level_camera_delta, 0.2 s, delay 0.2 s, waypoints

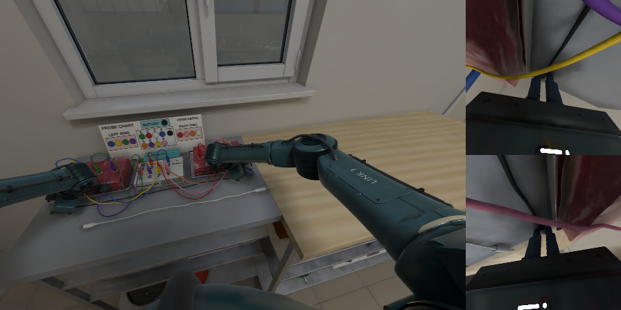R 69 496 505, 62 71 34, -25 -23 94, 11. L -578 495 334, -70 71 -1, 26 24 -94, 11. Base. Head -14 39. Camera 514, 0 63 78, 100 0 0

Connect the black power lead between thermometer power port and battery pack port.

R500480480500501500489 L510480480500500500489 B500500500 E501500
